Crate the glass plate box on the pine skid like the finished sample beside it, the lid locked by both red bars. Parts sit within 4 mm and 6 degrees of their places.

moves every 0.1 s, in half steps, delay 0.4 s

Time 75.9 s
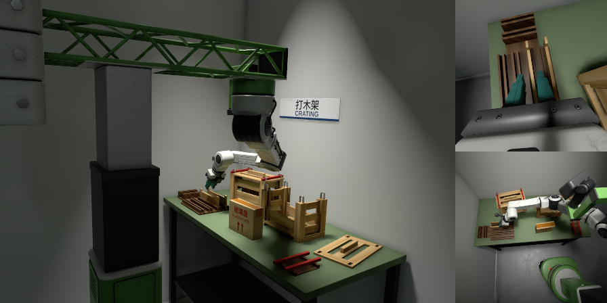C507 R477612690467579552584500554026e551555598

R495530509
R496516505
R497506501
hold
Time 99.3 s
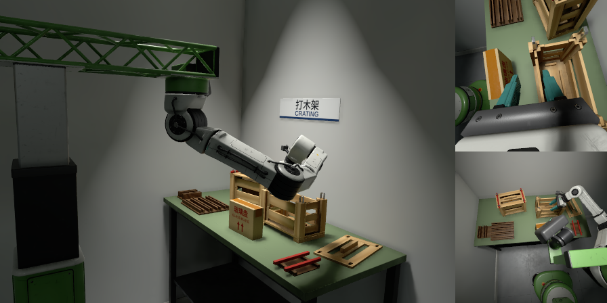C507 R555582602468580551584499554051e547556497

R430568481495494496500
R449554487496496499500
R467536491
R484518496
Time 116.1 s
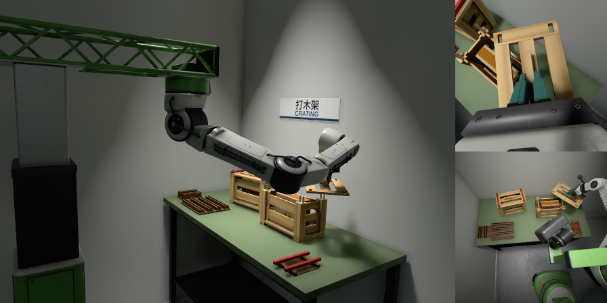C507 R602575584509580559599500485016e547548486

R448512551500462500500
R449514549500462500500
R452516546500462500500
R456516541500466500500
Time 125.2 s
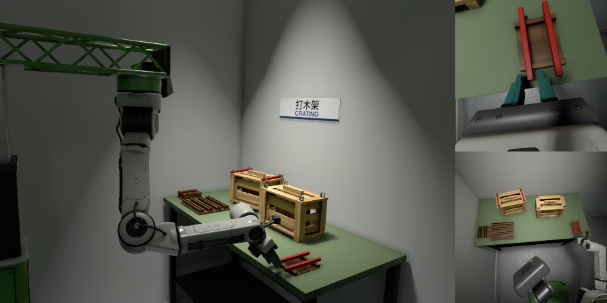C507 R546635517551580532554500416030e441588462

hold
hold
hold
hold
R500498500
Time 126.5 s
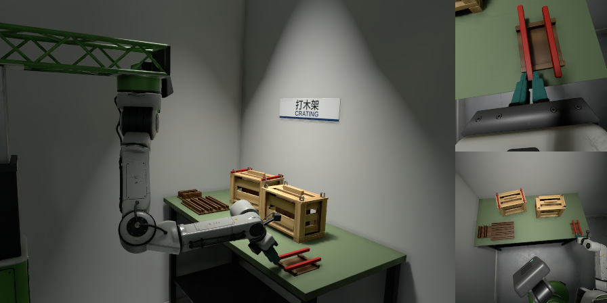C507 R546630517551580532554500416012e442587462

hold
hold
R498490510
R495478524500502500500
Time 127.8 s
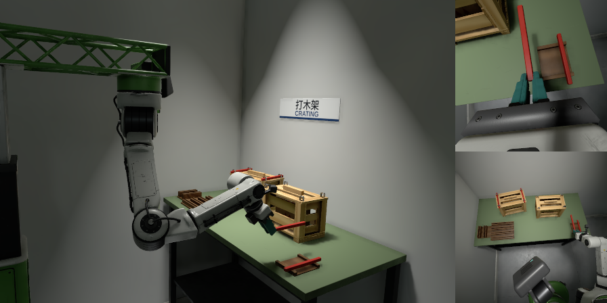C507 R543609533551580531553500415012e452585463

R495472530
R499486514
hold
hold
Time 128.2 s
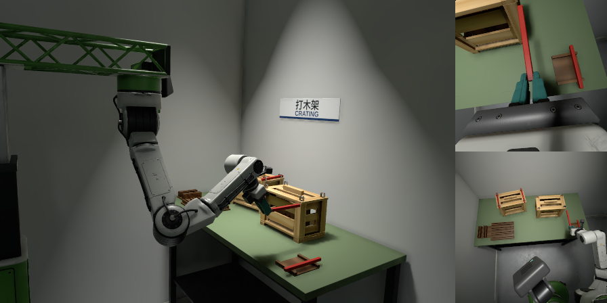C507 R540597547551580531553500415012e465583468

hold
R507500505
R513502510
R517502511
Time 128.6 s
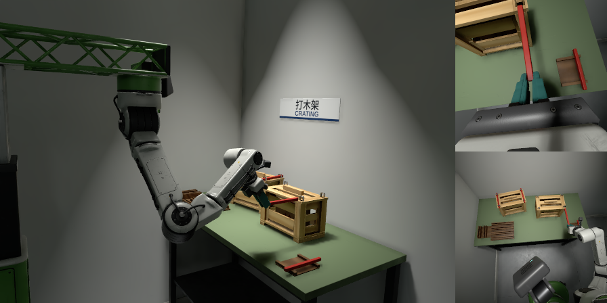C507 R540593551551580531553500415012e469582470

R517500511
R517500511
R515500510
R515500510
R513500510
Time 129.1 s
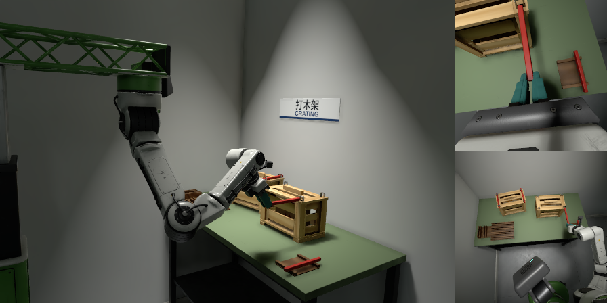C507 R542593553551580531553500415012e471582471

R509498505
R504498501
hold
hold
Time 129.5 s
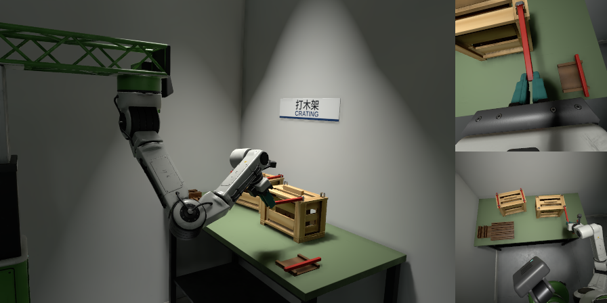C507 R546594555551580531553500415012e475581473

R512500509
R530500518
R545498528
R555498534
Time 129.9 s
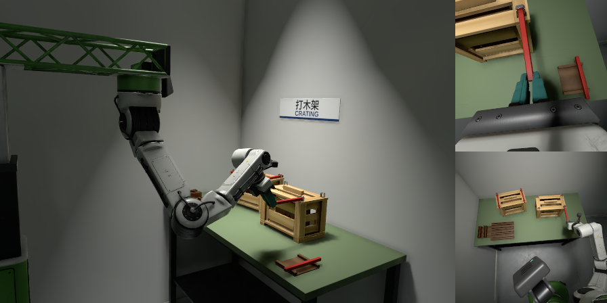C507 R547594556551580531553500415012e476580473

R560498538
R560498538
R553498536
R548498532
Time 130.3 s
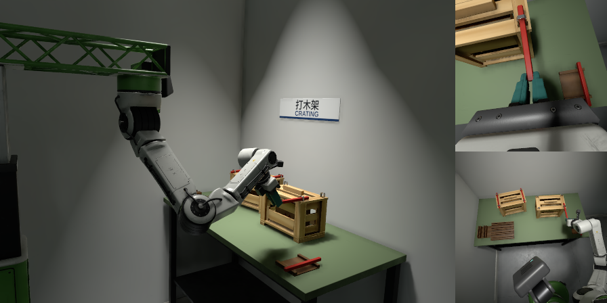C507 R554594560550581531553500415012e481578476

R536498523
R527498515
R521500512
R522500515
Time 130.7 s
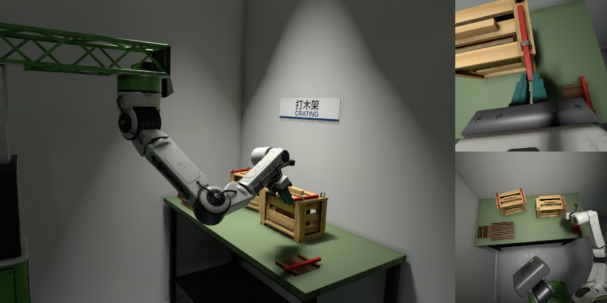C507 R566594568550581531553500415012e491573483

R526500516
R524500516
R513500510
hold
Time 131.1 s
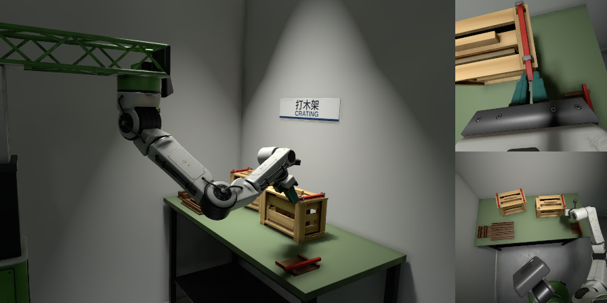C507 R572594571550580531553500415012e496570487

hold
R500500500502500501515
R500500500
R500498500500500500500
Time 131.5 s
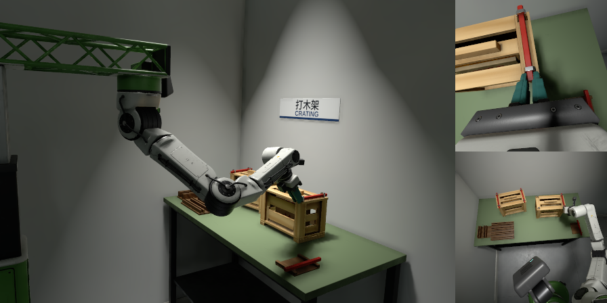C507 R576594574551580531553500415012e499568490

hold
hold
hold
hold
hold
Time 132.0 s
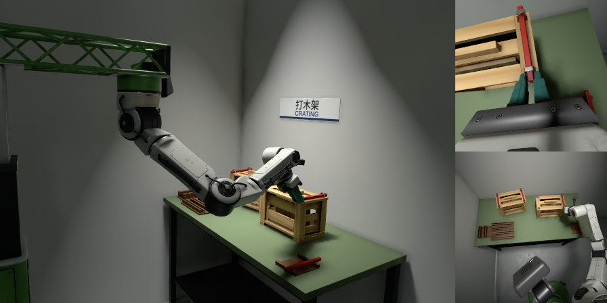C507 R576594574550580532553500415021e499568490

R491484495501498498500
R484470487
R475476465
R470496439
R467522419
R468542410
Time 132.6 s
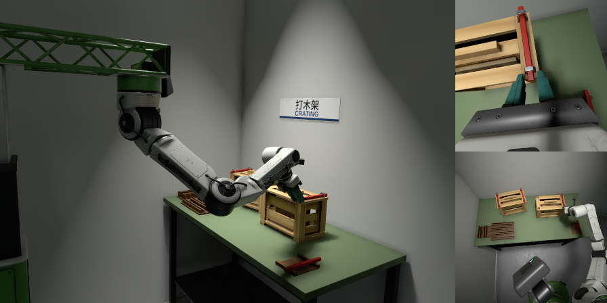C507 R575593574551580532554500416027e498568490

R470554407
R471554405500500500503
R471554405e413542464
R472552407
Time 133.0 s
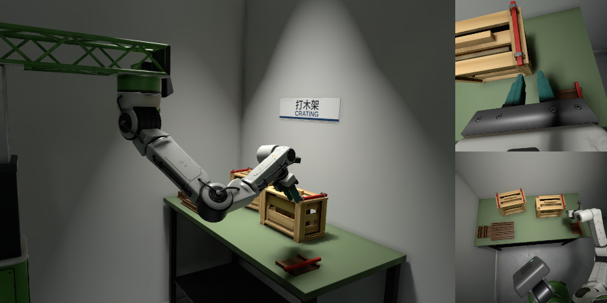C507 R569591562551580532554500416027e491571481

R472554407
R471554405
R471554405
R470554407499500502504
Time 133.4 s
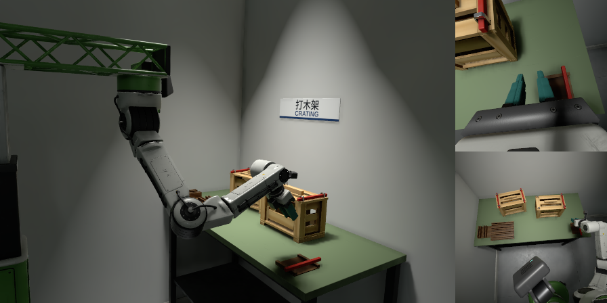C507 R563603542551579533554500416027e473581471

R472550412
R474546417
R480536436
R486524458e474506501
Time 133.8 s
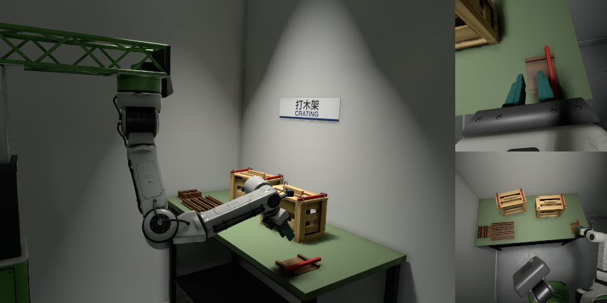C507 R557614523551579533554500416027e455586466

R495512481
R498504493
hold
R500498500
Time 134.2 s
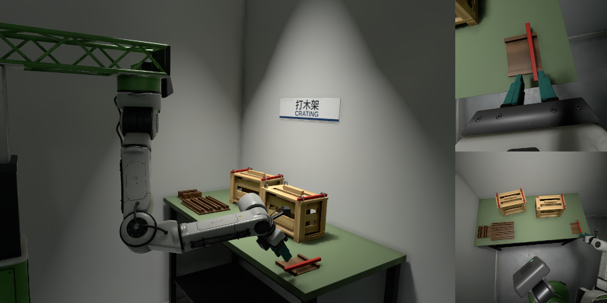C507 R551624506551580533554500416031e443588463

hold
hold
R503512503
R508526507
R512534509
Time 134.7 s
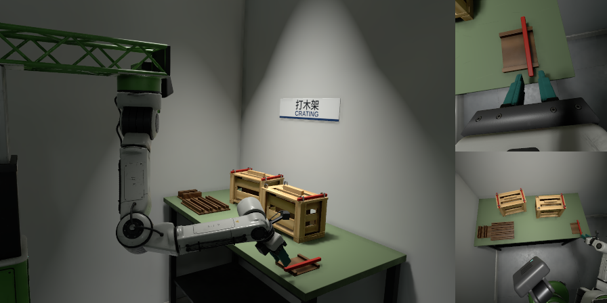C507 R550625503551580533554500416031e441589463

R510536506
R509532505
R506526507
R503514503
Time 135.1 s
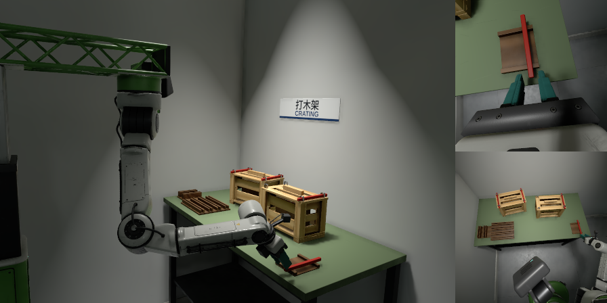C507 R552629504551580533554500416031e442589464

hold
hold
R500500500500500500469
hold
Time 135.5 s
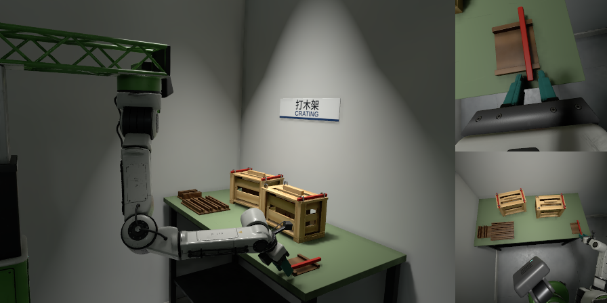C507 R553635506551580533554500416031e443590466

hold
hold
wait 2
R500496500
R500486500
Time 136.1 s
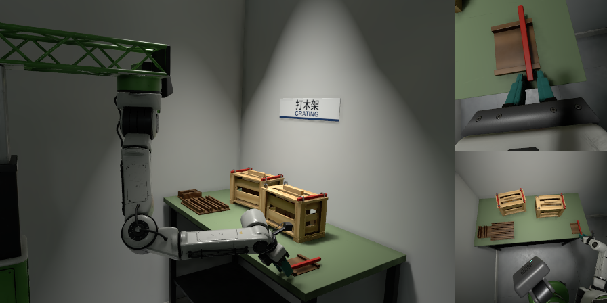C507 R553635506551580533554500416022e443591467

R500474500
R500458500
R500450500
R500454500
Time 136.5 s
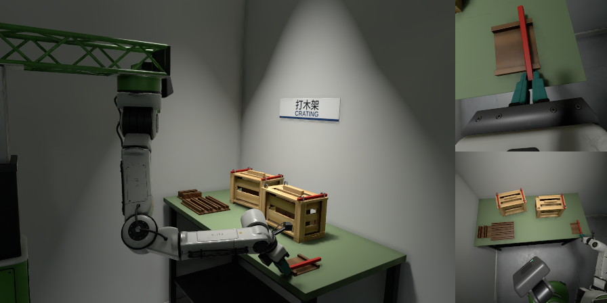C507 R553635506551580533554500416012e443591467

R500468500
R500484500
hold
R500498500
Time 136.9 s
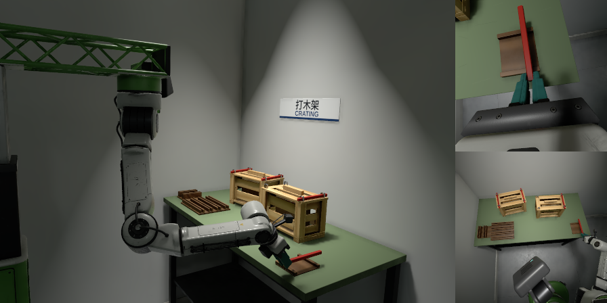C507 R553627505551580532554500416012e444588464

hold
hold
R493490512e497506507
R487478529
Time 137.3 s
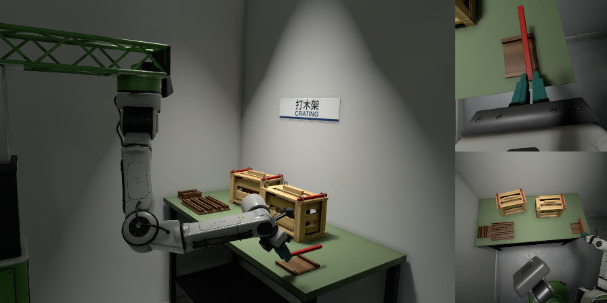C507 R553623506551580533554500416012e445587462

R476466551500502500500
R468454567
R461446577
R459444583
R460442585e522508519
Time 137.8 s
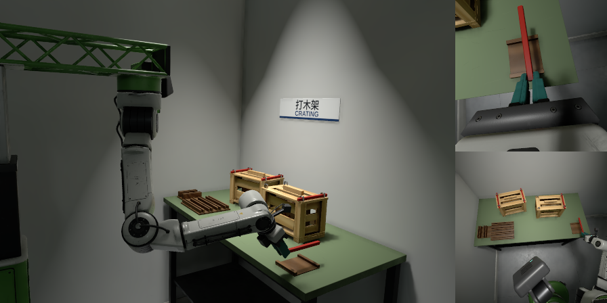C507 R552620509551580532554500416012e444588463

R460442585e532508523
R461442584e540504524
R461442584e548502525
R460442585
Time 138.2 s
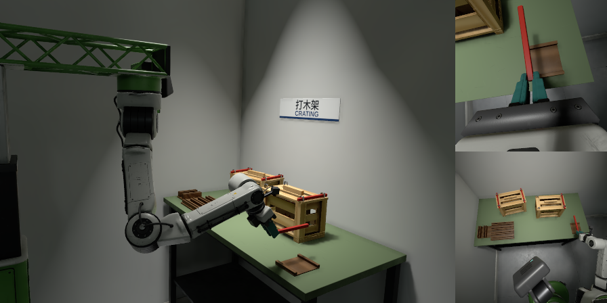C507 R544609526551580532553500415012e446589465

R458442585
R458444585
R458448587e585476535
R459454589e604450525
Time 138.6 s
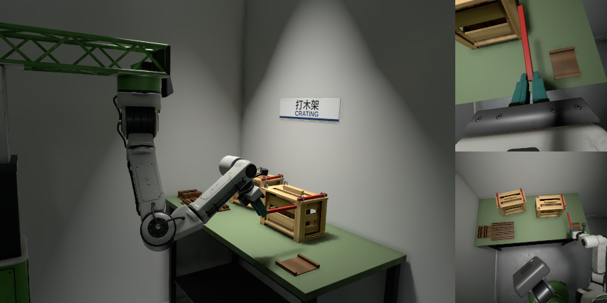C507 R535597544551580532553500415012e454590470

R457460593e619430525
R454472596e620420540
R453486598e609422555
R454506596e592426566
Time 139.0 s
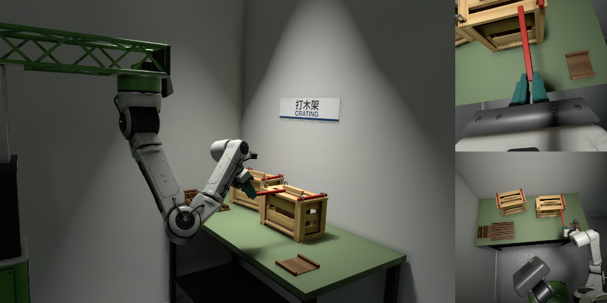C507 R527586562551580532553500415012e470587478

R455524594502500501500e579432574
R459540583e560440571
R467548569e540464563
R477544547e515492544
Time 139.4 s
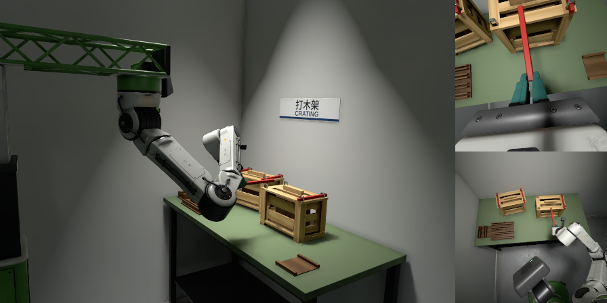C507 R517581582551580532553499415012e495571486

R485534528
R492518514
hold
hold
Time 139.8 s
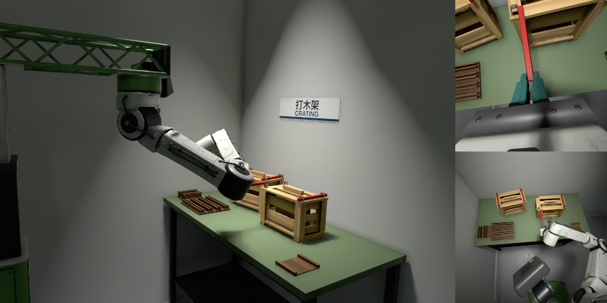C507 R510590598551580532553500415012e508559502

hold
R506502502
R512504507
R518502509
R517500511
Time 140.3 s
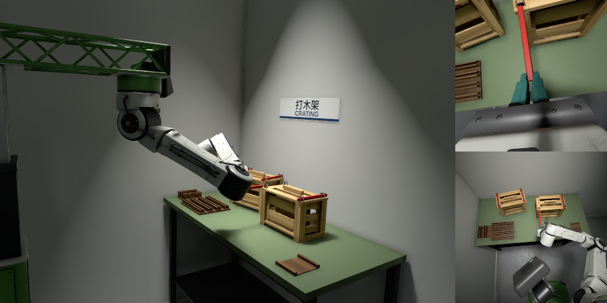C507 R508593601551580532553500415012e508560505

R517500511
R515500510
R516498508
R516498508
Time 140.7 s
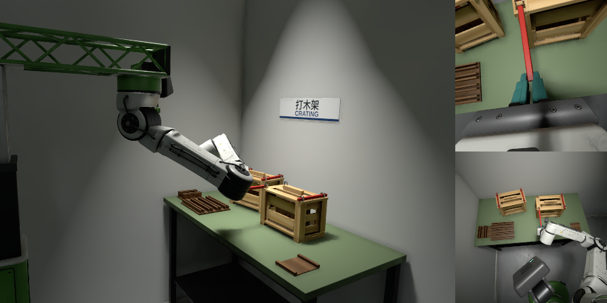C507 R511594602551580532553500415012e508560506

hold
R503500503
hold
hold
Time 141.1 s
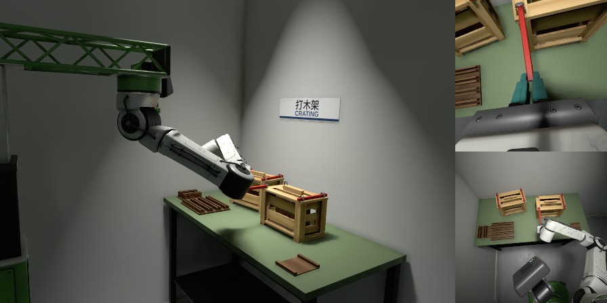C507 R515594605551580532553500415012e509560507

hold
R512500507
R528500517
R545498528
R555498536
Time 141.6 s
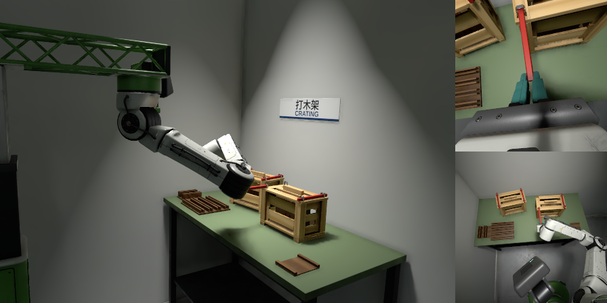C507 R515594605551580532553500415012e509559507

R560498538
R560498538
R555498534
R548498532
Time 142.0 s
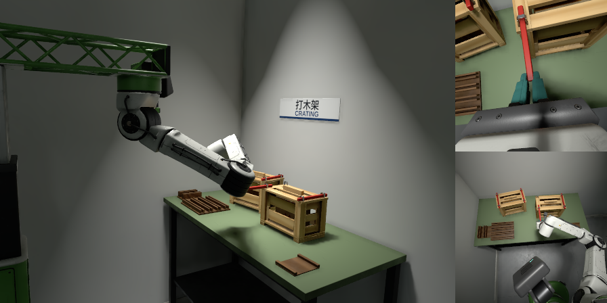C507 R522594609551580532553500415012e510558509

R536498523
R527498515
R522498515
R524498516
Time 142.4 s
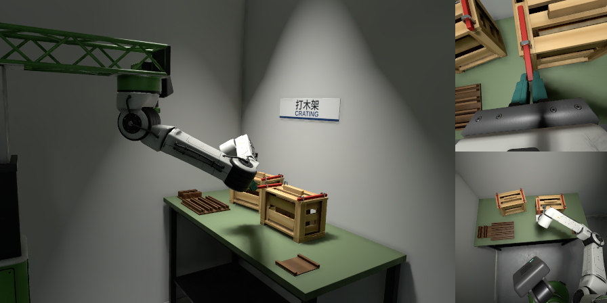C507 R535594617551580532553500415012e512556515

R524500516
R523500513
R513500510
hold
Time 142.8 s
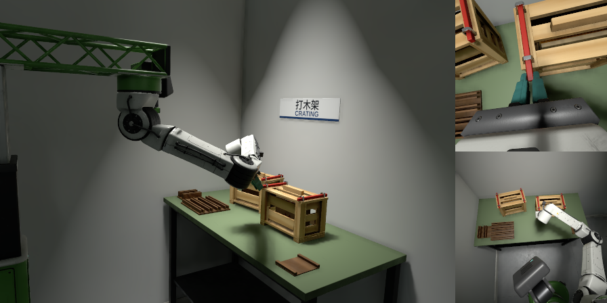C507 R540594621551580532553500415012e513554519

R500498500
hold
hold
R500500500500500500515
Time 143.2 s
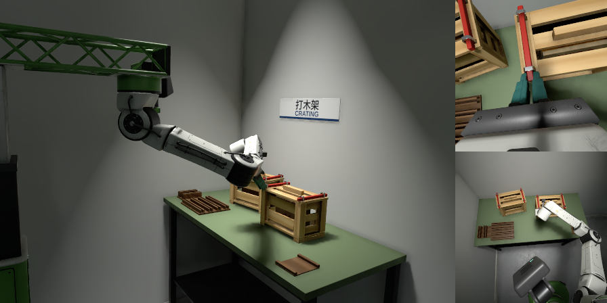C507 R544594623551580532553500415012e513553521

hold
hold
R498498499
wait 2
R497494497
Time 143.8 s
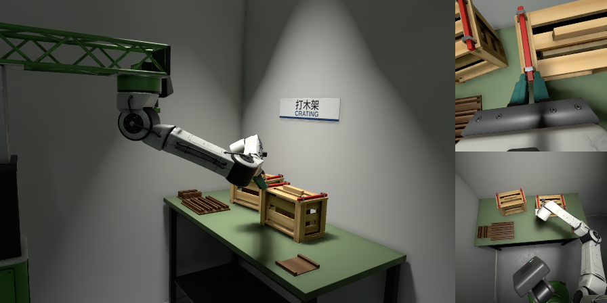C507 R545594623551580532553500415020e513553521

R491482495
R483466489500500500505
R475450482
R468438472500500500518
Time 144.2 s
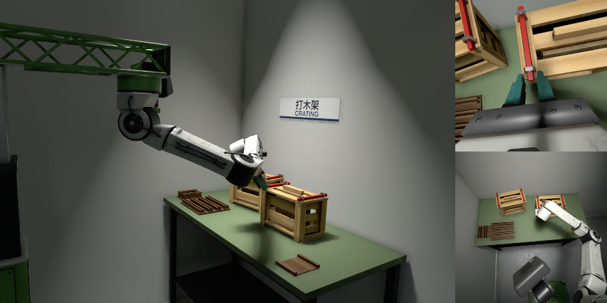C507 R544594623551580532553500415027e513553521

R462432466
R461434463500500500521
R462438466
R469450471500500500507
